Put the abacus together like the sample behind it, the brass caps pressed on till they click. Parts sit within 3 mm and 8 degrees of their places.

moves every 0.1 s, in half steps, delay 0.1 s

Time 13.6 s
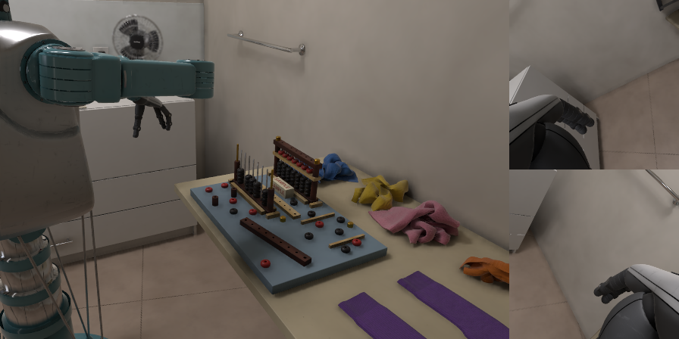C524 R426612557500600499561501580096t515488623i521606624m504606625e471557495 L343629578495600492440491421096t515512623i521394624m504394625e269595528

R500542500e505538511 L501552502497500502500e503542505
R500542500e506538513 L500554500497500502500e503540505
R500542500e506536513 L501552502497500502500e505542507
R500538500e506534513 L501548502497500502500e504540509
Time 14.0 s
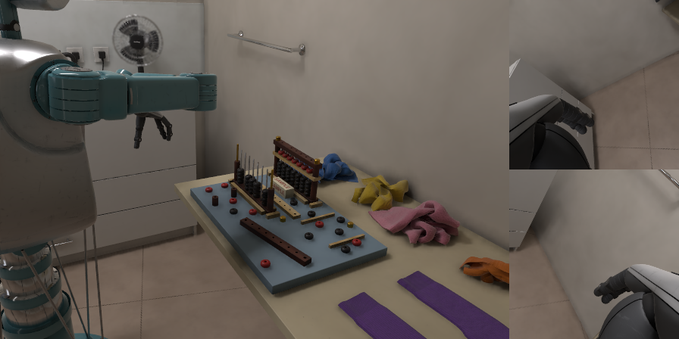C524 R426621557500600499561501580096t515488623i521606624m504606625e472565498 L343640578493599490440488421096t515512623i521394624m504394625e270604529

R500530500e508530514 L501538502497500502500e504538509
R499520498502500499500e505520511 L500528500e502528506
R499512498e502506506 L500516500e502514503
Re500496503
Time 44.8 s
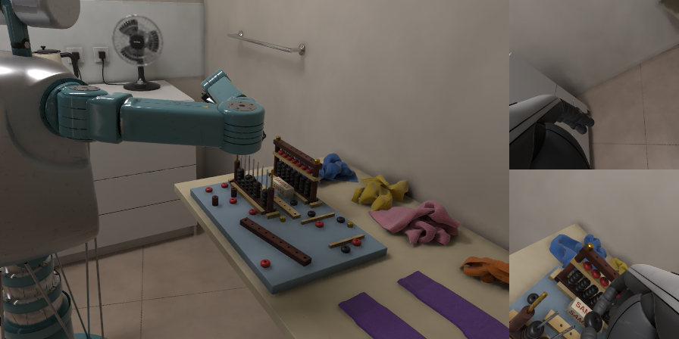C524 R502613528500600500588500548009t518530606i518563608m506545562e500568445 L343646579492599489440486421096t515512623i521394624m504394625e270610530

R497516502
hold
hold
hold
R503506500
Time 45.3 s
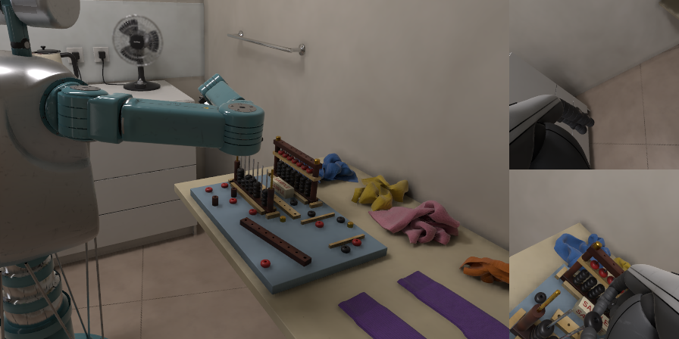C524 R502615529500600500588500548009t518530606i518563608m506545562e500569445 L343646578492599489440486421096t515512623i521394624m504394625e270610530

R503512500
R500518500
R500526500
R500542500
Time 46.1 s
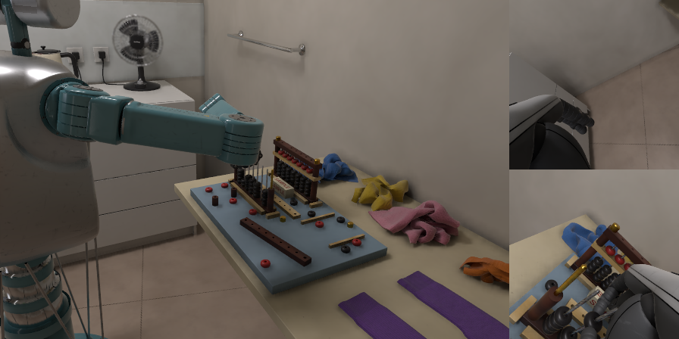C524 R502629529500600500588500548009t518530606i518563608m506545562e499575445 L343646578492599489440486421096t515512623i521394624m504394625e270610530

R500526500
R500512500
hold
hold
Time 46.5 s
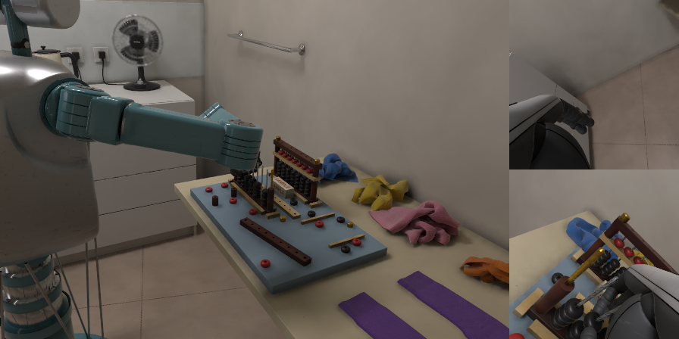C524 R502634529500600500588500548009t518530606i518563608m506545562e499577446 L343646578492599489440486421096t515512623i521394624m504394625e270610530

Rt499503498i501495498
R500498500t500501499i501498499
Rt500499500i500501500
R500496500t500498500
R500494500t500497501i500501500
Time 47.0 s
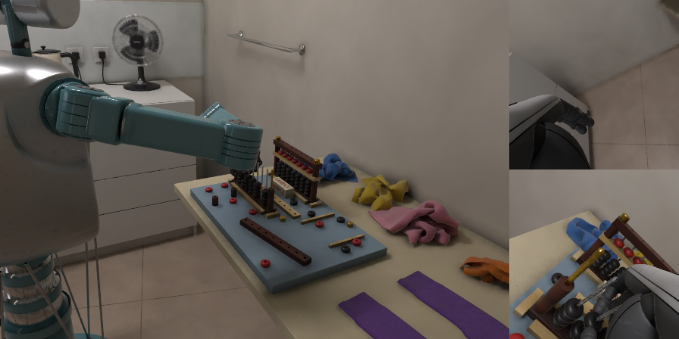C524 R502633529500600500588500548010t518529606i518565608m506545562e499577445 L343646578492599489440486421096t515512623i521394624m504394625e270610530

R500490500t500497501i500502500e503488500
R500478500t499494500i499506499m500499502
R500462500t499494500i499507499m500499506
R503434498500498500500t499496500m500499508
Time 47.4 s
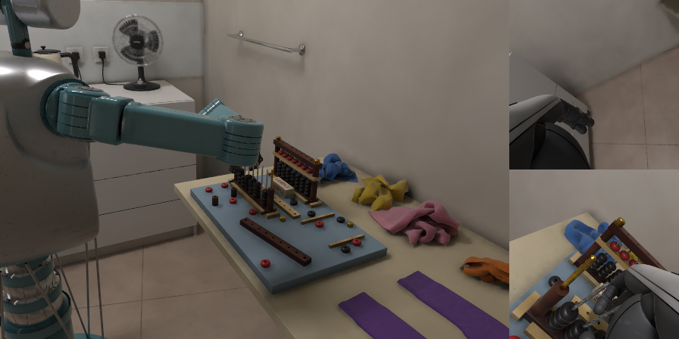C524 R502630529500600500588500548017t517524607i517569608m506544563e499575445 L343646578492599489440486421096t515512623i521394624m504394625e270610530

R510414493m500499507
R533414481500498500500m500500506
R559428466500496500500
R579452452500494500500
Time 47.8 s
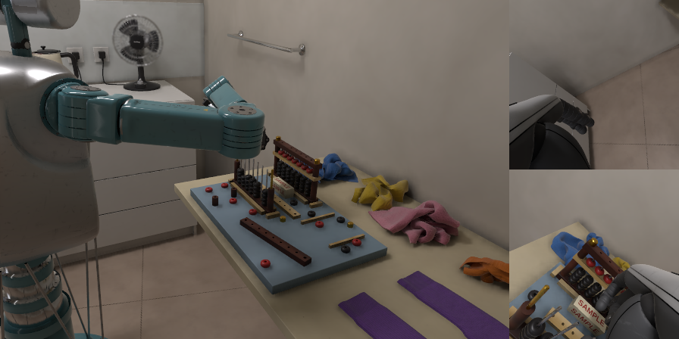C524 R507613526500600501587500549021t517522607i517572607m506543572e500569442 L343646579492599489440486421096t515512623i521394624m504394625e270610530

R587472446500494500500m500500501e494482436
R592488443500494500500t500500499e491486443
R593498441500494500500m500500501e490492448
R594506443500494500500
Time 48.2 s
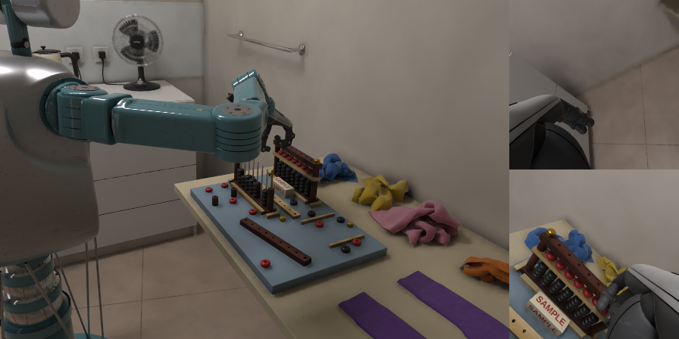C524 R525608514500600500585500553021t517522607i517572607m506543574e499566429 L343646578492599489440486421096t515512623i521394624m504394625e270610530

R594508443500494500500
R592510443499492498500 L500500500
R592514443500492497500
R591522445502494499500
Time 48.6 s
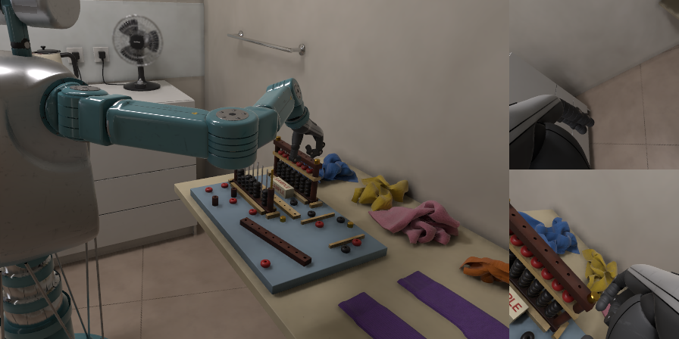C524 R545610502500600500582500558021t517522606i517572607m506544574e497566422 L343646578492599489440486421096t515512623i521394624m504394625e270610530

R588532445500494500500
R582548449499494498500
R570564458499494498500
R550582470
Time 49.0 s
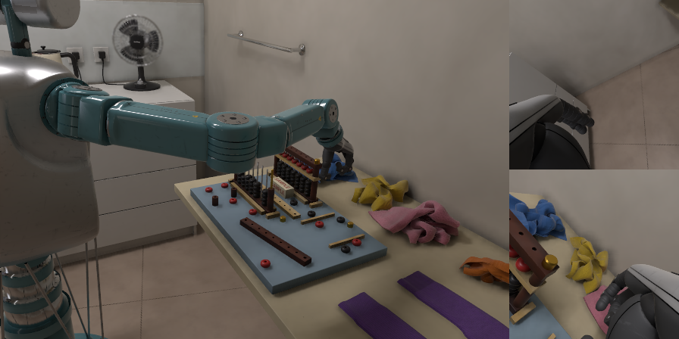C524 R563618491499600500579500561021t517522606i517573607m506544574e497568421 L343646578492599489440486421096t515512623i521394624m504394625e270610530

R527594483500498500500e501522519
R511590492
R503574498
R500554500
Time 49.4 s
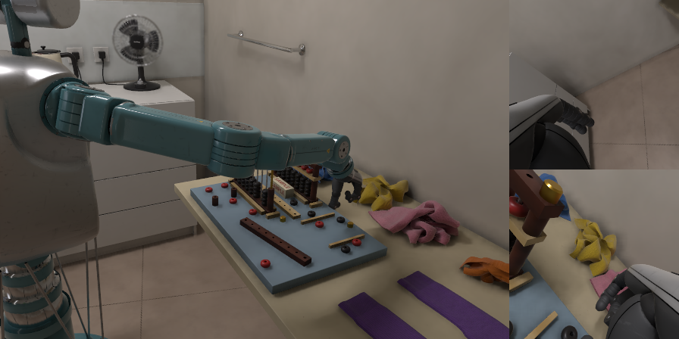C524 R569636488499600500578501562021t517522606i517573607m506544574e497572426 L343646578492599489440486421096t515512623i521394624m504394625e270610530

R500534500
R500516500
hold
hold
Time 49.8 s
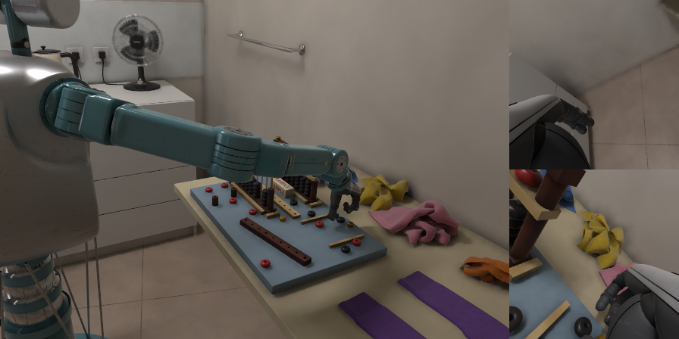C524 R569643488499600500578500562021t517522606i517573607m506544574e497576428 L343646578492599489440486421096t515512623i521394624m504394625e270610530

hold
R500510500t500505500i500495500
R500522500t501511500i501489500
R498524501t500501500i500499500
R500520500t500502499i500498499m500500497
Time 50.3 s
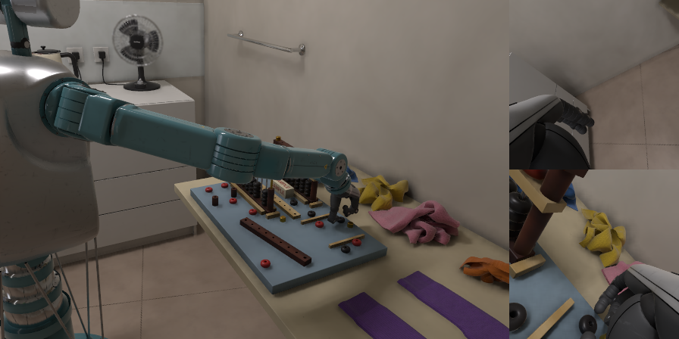C524 R569646488499600500578500562012t517528606i517566608m506544574e497577428 L343646578492599489440486421096t515512623i521394624m504394625e270610530

Rt500499500i500497500m499500500
R500504500i500496500
Rt500503501i500496501m500500502
Rt500504500i500497500
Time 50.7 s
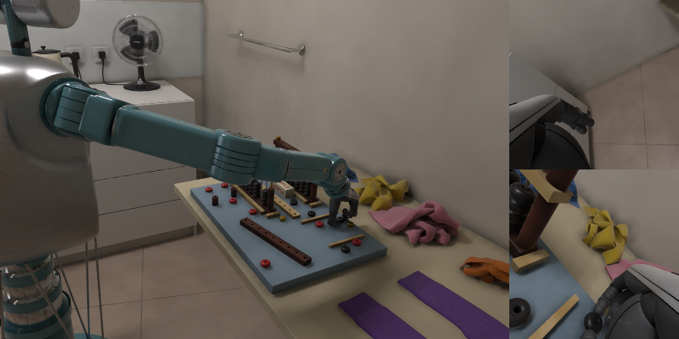C524 R569648488499600500578500562011t517527606i518564607m506543574e497578429 L343646578492599489440486421096t515512623i521394624m504394625e270610530

hold
R500498500t500500499i500498499m500500499
R500484500t501502498i501496498m500500497
R498464501t501504498i501494497
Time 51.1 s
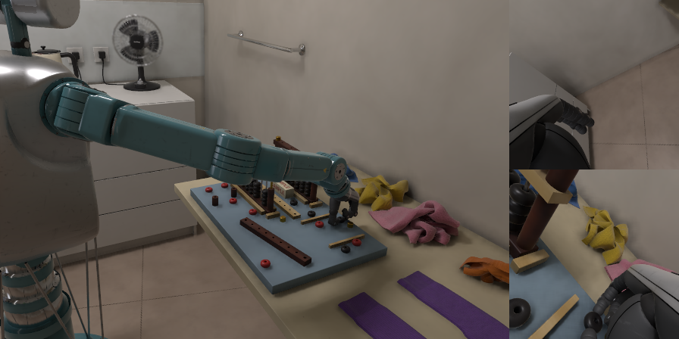C524 R569647488499600500578501562010t517529606i518564608m506543574e497578429 L343646578492599489440486421096t515512623i521394624m504394625e270610530

R493436505502502499500m500500497
R487414506t500505499i501494498m500500497
R478402513500504500500m500500497
R466404521500506500500t500505498m500500497
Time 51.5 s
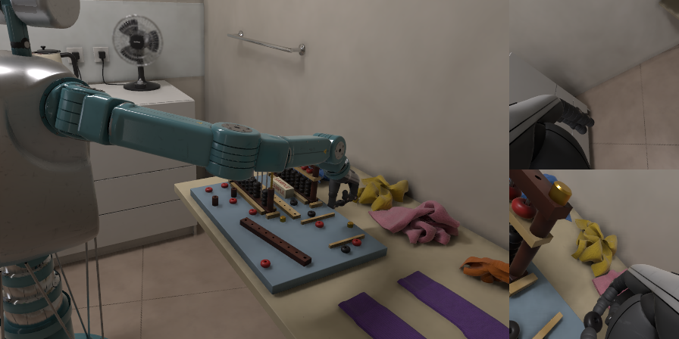C524 R567633489500600501579500561008t518530606i518563607m506543570e497573425 L343646578492599489440486421096t515512623i521394624m504394625e270610530

R450414530498506501500m500500497
R438424537498506501500
R426440545500506500500m500500497e499478491
R418456551500506500500
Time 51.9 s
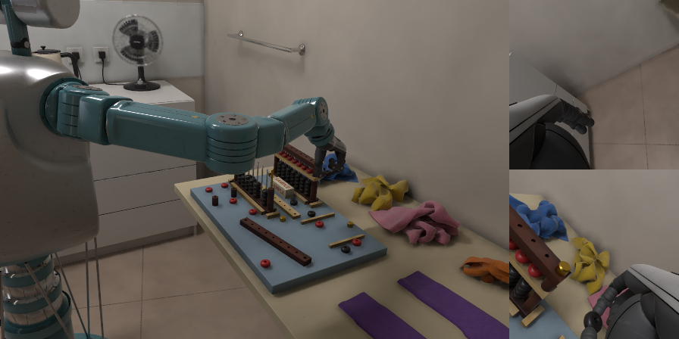C524 R556615496500600500582500557008t518530606i518563608m506543567e496568421 L343646578492599489440486421096t515512623i521394624m504394625e270610530

R412472555m500500497
R411486558500504503500
R410494556501506502500
R408498557500506500500m500501499
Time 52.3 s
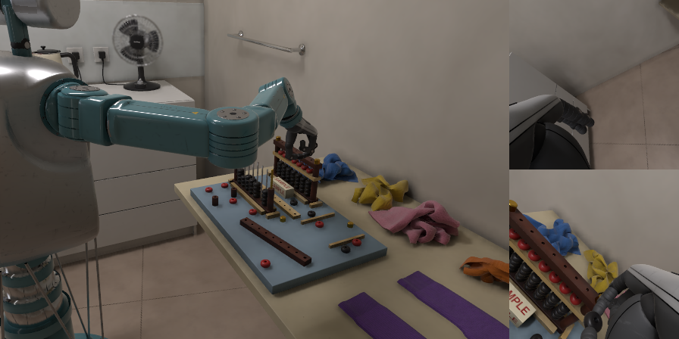C524 R537610507500600500584500554008t518530606i518563608m506544564e497566422 L343646578492599489440486421096t515512623i521394624m504394625e270610530

R407500556500506500500
R408502557500506503500
R410502556500506503500e509498557
R413504554500504500500
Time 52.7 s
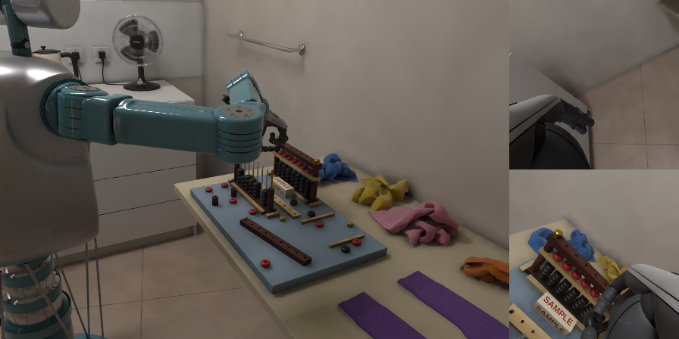C524 R517610519500600500586500550008t518530606i518563608m506544563e499567431 L343646578492599489440486421096t515512623i521394624m504394625e270610530

R426508545500504500500
R444518535
R466522521
R484522509
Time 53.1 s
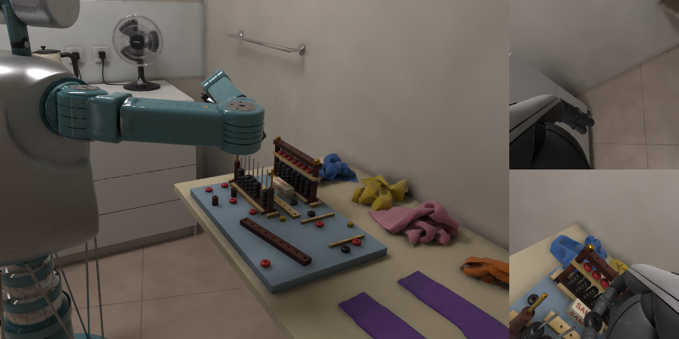C524 R503612528500600500588500548008t518530606i518563608m506544563e500568444 L343646578492599489440486421096t515512623i521394624m504394625e270610530

R497514502
R500506500
hold
hold
R500506500
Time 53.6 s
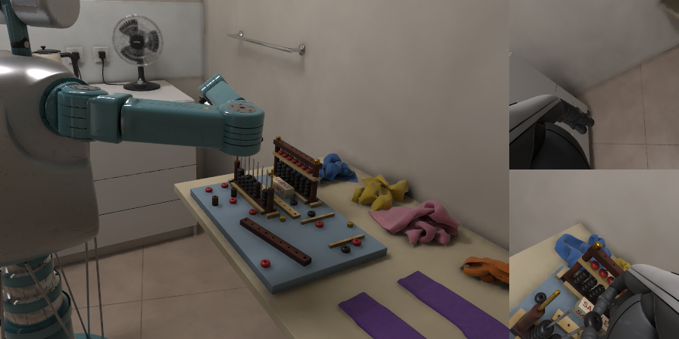C524 R502614529500600500588500548008t518530606i518563608m506544563e500569445 L343646578492599489440486421096t515512623i521394624m504394625e270610530

R502512499
R502520499
R500526500
R500544500
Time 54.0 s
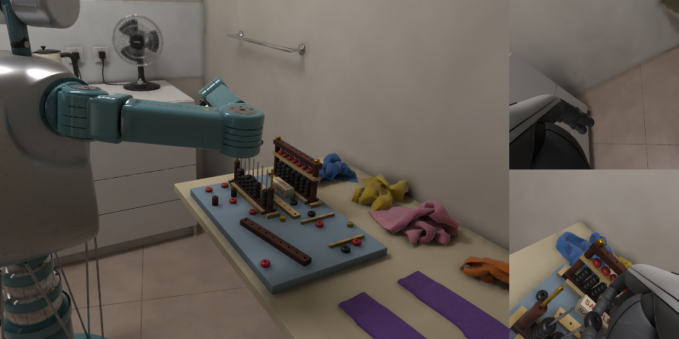C524 R502618529500600500588500548008t518530606i518563608m506544563e499571445 L343646578492599489440486421096t515512623i521394624m504394625e270610530

R500560500
R500564500e498520504
R500558500e498516504
R500542500
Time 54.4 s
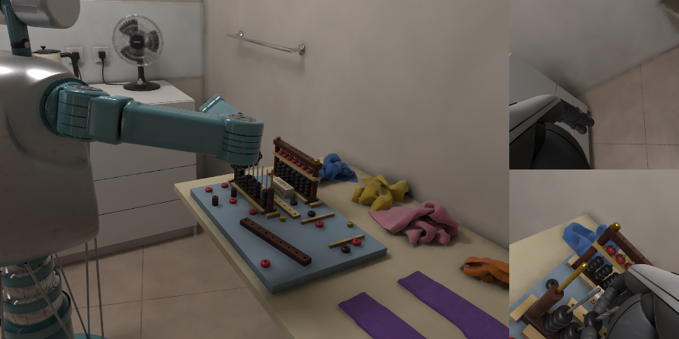C524 R502630529500600500588500548008t518530606i518563608m506544563e499574445 L343646578492599489440486421096t515512623i521394624m504394625e270610530

R500526500
R500512500
hold
R500500500
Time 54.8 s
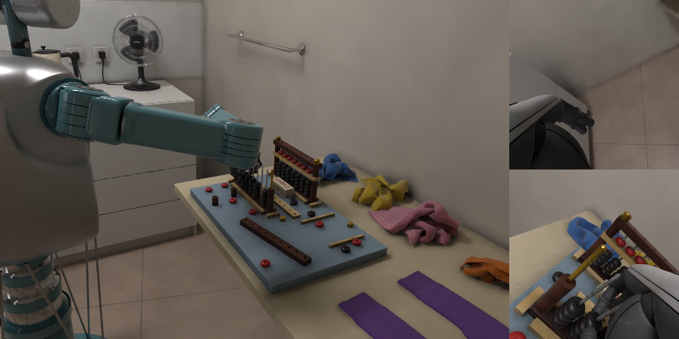C524 R502635529500600500587500548008t518530606i518563608m506544563e499576445 L343646578492599489440486421096t515512623i521394624m504394625e270610530

R500500500
hold
Rt500502499i501497498
R500498500t500500501i500499500
Rt500499500i500501500
R500496500t500498500i500501500
R500496500t500497501i500502500
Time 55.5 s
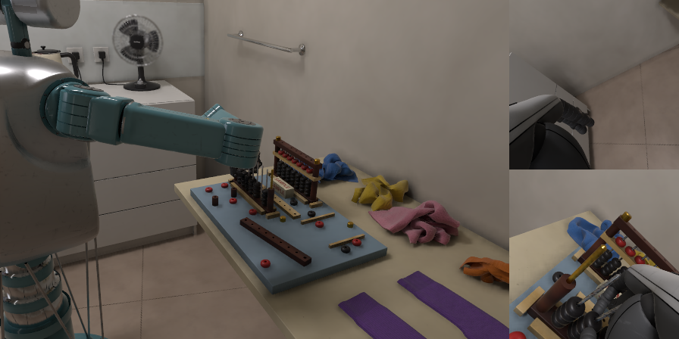C524 R502634529500600500587500548010t518529607i518565608m506544563e499576445 L343646578492599489440486421096t515512623i521394624m504394625e270610530

R500494500t500496501i500503500
R500484500t499493499i499508499m500499504
R500468500t499495499i499506500m500500506
R500444500500502500500m500500506
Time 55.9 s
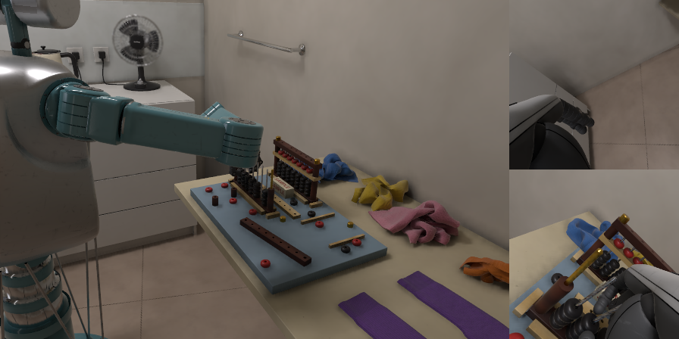C524 R502633529500600501587500548016t518525607i518568608m506544563e499576445 L343646578492599489440486421096t515512623i521394624m504394625e270610530

R502418499m500500506
R511406487500504500500m500500505
R529410465500506500500i500500499m500500504e502458469
R547430442500508500500m500500503e500464444
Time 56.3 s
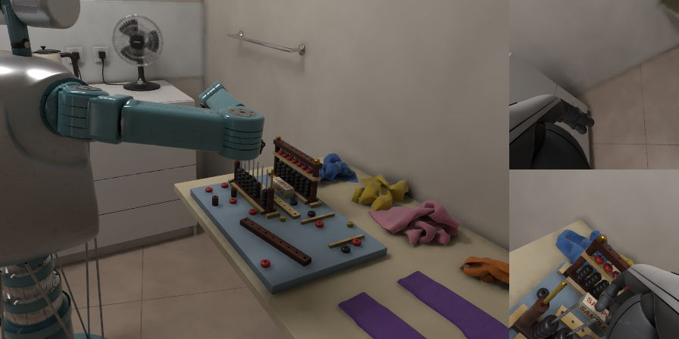C524 R503617528500600501588500547021t517522606i517572608m506544571e500570444 L343646578492599489440486421096t515512623i521394624m504394625e270610530

R562460425498508501500e495478423
R569486417498510501500
R572504415500510500500
R571514413500510500500
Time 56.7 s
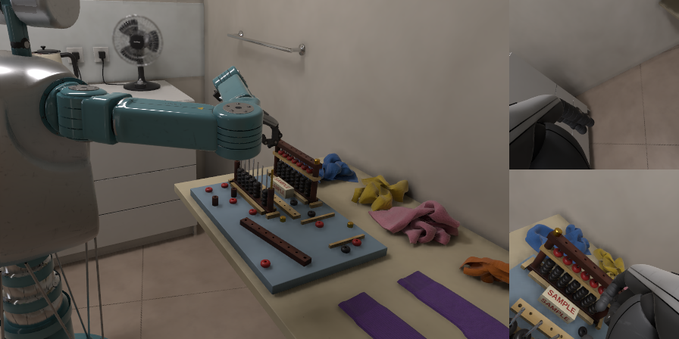C524 R515607513500600500591500541021t517522606i517572607m506544574e499565429 L343646578492599489440486421096t515512623i521394624m504394625e270610530

R571520413499512498500
R572524415499512498500
R572524415500512500500
R569524414500512500500
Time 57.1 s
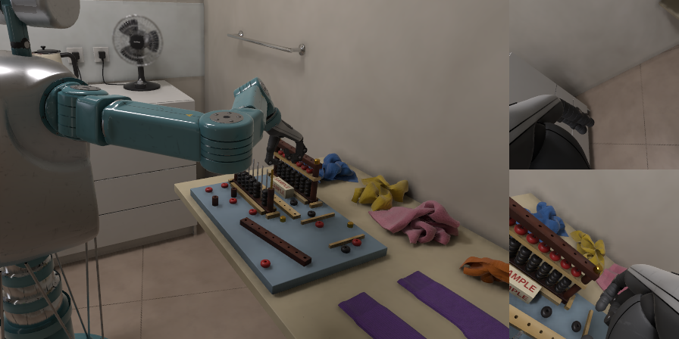C524 R530611495500600500594500534021t517522606i517572607m506544574e494565414 L343646578492599489440486421096t515512623i521394624m504394625e270610530

R569524414500510500500
R570526416500510500500
R570526416500512500500
R569530417499512498500
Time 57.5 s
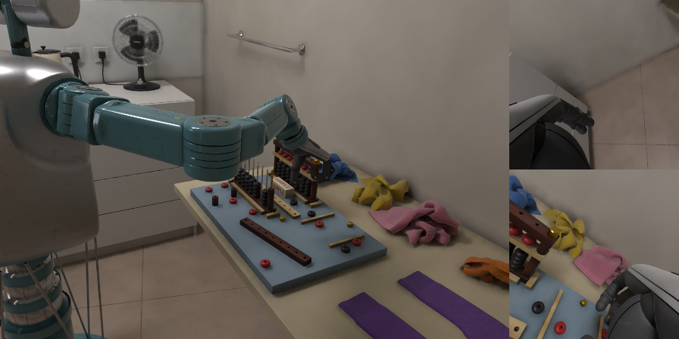C524 R547617475499600500597501525021t517522606i517572607m506544574e489564403 L343646578492599489440486421096t515512623i521394624m504394625e270610530

R569534417499510498500
R563548423500508500500
R554564435502508499500
R536574455500508497500
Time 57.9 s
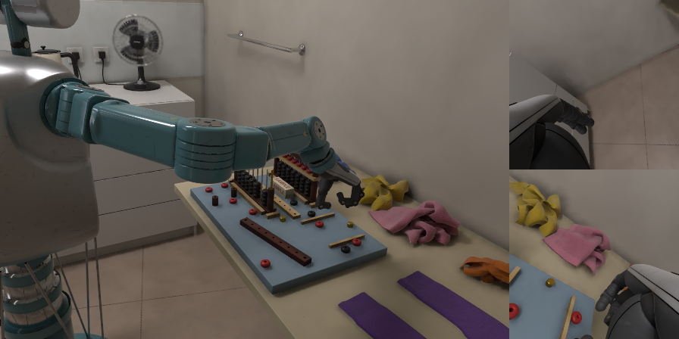C524 R560624460499600500598501519021t517522606i517572607m506544574e487564401 L343646578492599489440486421096t515512623i521394624m504394625e270610530

R518576477
R505566494
R500548500
R500528500
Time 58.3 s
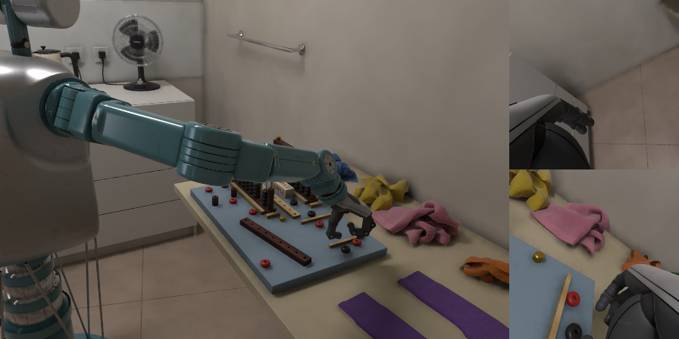C524 R565639453500600500599500516021t517522606i517572607m506544574e489567404 L343646578492599489440486421096t515512623i521394624m504394625e270610530

hold
hold
hold
R498510501t500506500i500495500
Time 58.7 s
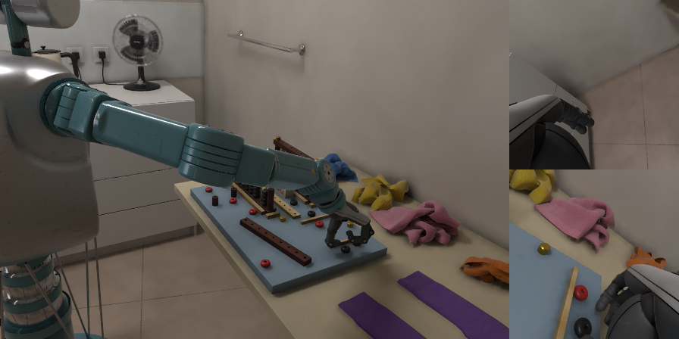C524 R565643453500600500599499516021t517522606i517572607m506544574e489568405 L343646578492599489440486421096t515512623i521394624m504394625e270610530

R498522501t501511500i501489501
R498524501t500502500i500499500
R500520500i500499500
Rt500499500i500497500
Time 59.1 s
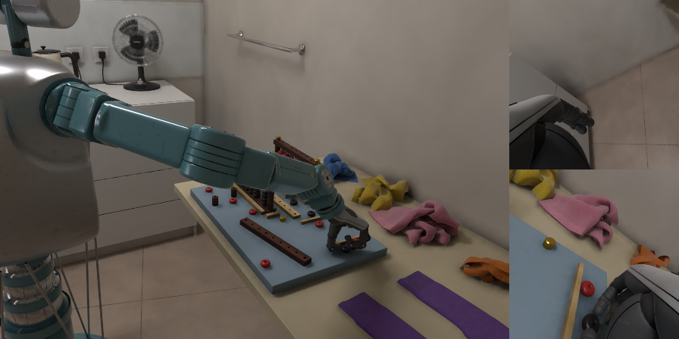C524 R565647453500600500599500515013t517527607i517567608m506544574e490569406 L343646578492599489440486421096t515512623i521394624m504394625e270610530

R500504500
Rt501504500
Rt500503500i500499500
Rt500502499i500498499
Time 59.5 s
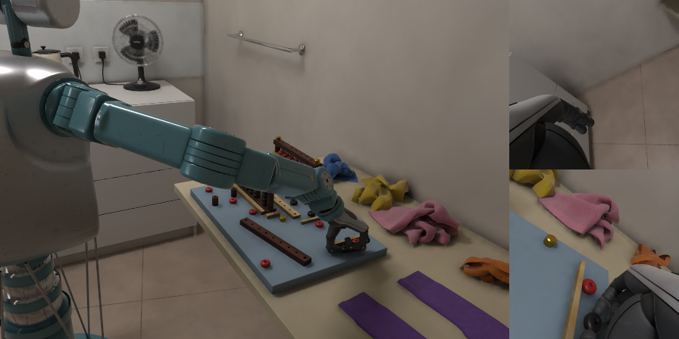C524 R565647453501600500599499515010t517528607i518564608m506544574e490569406 L343646578492599489440486421096t515512623i521394624m504394625e270610530

R498498501t500503498i501496498m500500497
R497486502t500505497i501494497
R493470510500498500500m500500497
R475454527500496500500t501505499i501494498m500500497
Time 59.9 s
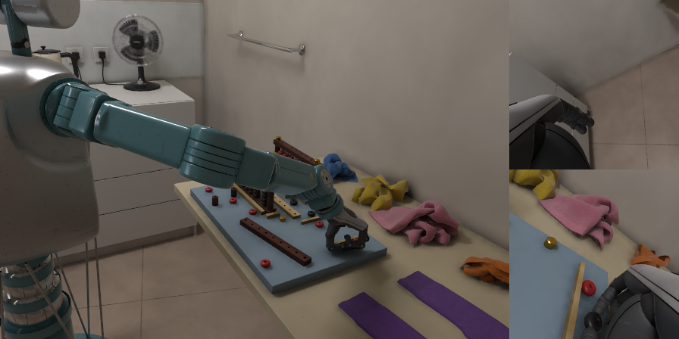C524 R564645454500600500599499516008t517530606i518563607m506544571e490568405 L343646578492599489440486421096t515512623i521394624m504394625e270610530

R458446544500492500500m500500497
R446444558500490500500m500500497
R439446563498488501500t500505498m500500497
R437448567500486503500
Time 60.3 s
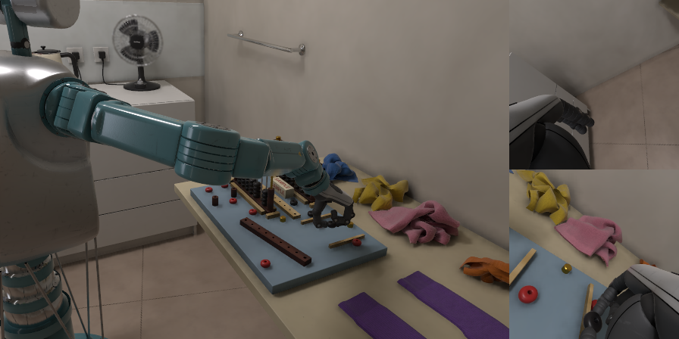C524 R555635464501600500598499522008t518530607i518563608m506544568e488566402 L343646578492599489440486421096t515512623i521394624m504394625e270610530

R437448567501488502500i501494497m500500497
R437448567500488500500
R437448567500486500500m500500497
R439448565501486502500
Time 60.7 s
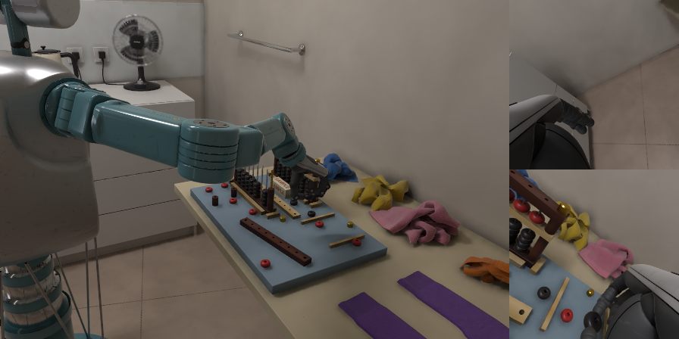C524 R541623478501600500595499531008t518530606i518563608m506544565e488565403 L343646578492599489440486421096t515512623i521394624m504394625e270610530

R439450565500486503500
R437450567498486501500m500501499
R435452568500486500500
R435460568500488500500e523500550
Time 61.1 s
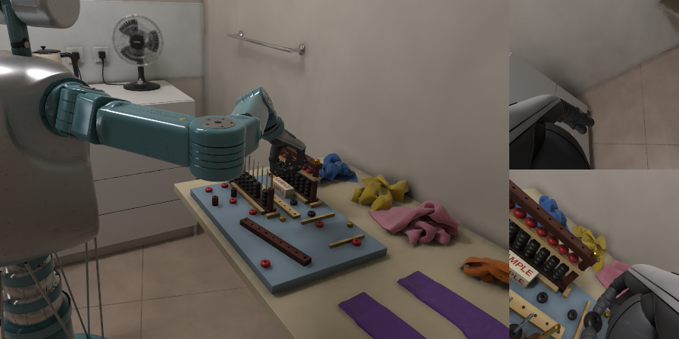C524 R528612492500600500592500540008t518530606i518563608m506544563e492566408 L343646578492599489440486421096t515512623i521394624m504394625e270610530

R437476567501490502500
R450502555501492502500
R465528537500494500500
R481534518500496500500
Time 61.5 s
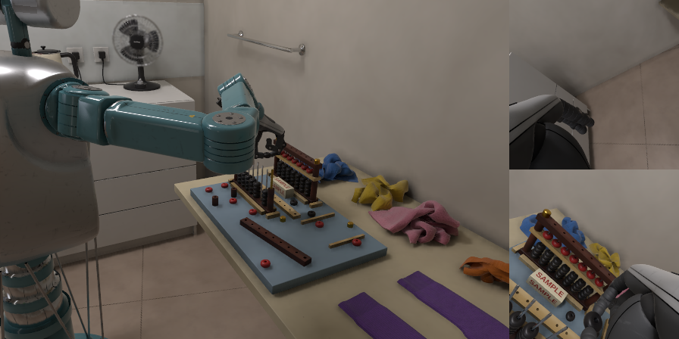C524 R516610504500600500589500546009t518530606i518563608m506545563e496566418 L343646578492599489440486421096t515512623i521394624m504394625e270610530

R495528506
R500516500500498500500
R500506500
hold
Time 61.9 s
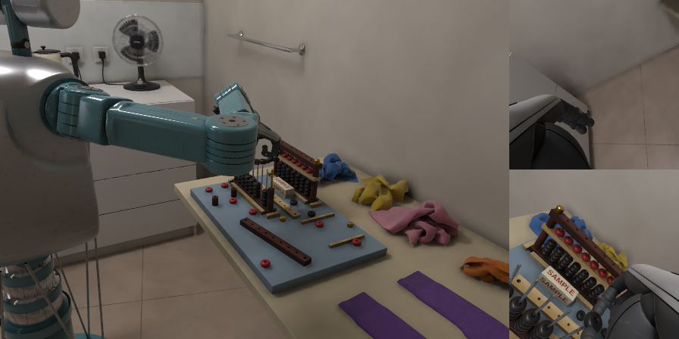C524 R515615506500600500588500548009t518530606i518563608m506545563e496568420 L343646578492599489440486421096t515512623i521394624m504394625e270610530

hold
R502506499
R502512499
R502518499
R500526500
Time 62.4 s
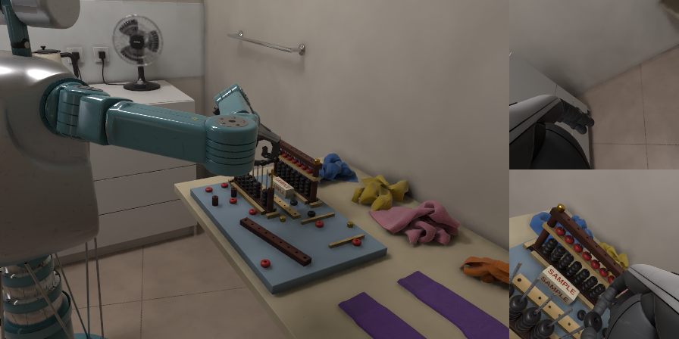C524 R515616506500600500588500548009t518530606i518563608m506545563e496569420 L343646578492599489440486421096t515512623i521394624m504394625e270610530

R500544500
R500558500
R500562500
R500556500
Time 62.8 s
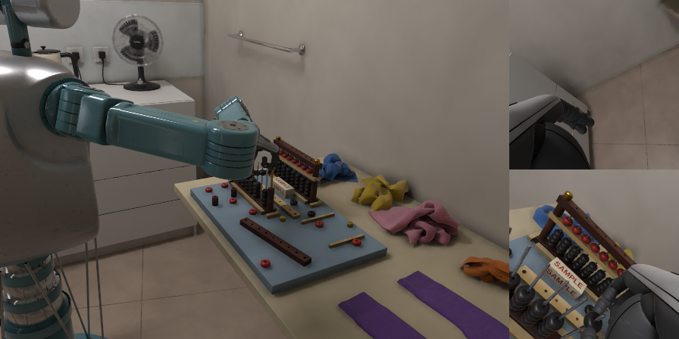C524 R515626506500600500588500548009t518530606i518563608m506545563e496572420 L343646578492599489440486421096t515512623i521394624m504394625e270610530

R500540500
R500526500
R500512500
hold
